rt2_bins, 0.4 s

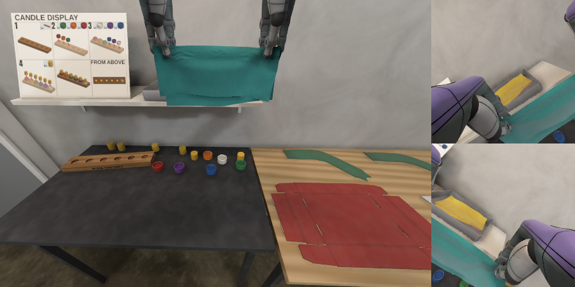R 502 -96 529, 23 0 -97, 97 -1 23, 0, tips 14 33 124, 20 47 125, 4 49 125, -13 47 122. L 504 93 528, 23 -1 -97, -97 1 -23, 0, tips 15 -35 123, 21 -49 125, 4 -50 124, -13 -47 121. Base. Head 0 35. Camera 172 0 536, 82 0 -57, 0 -100 0

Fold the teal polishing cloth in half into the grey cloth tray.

0 127 128 151 128 124 128 255 128 128 128 128 128 128 128 128 128 128 128 128 127 128 151 128 122 128 255 128 128 128 128 128 128 128 128 128 128 128 128 128 128 128 128 128
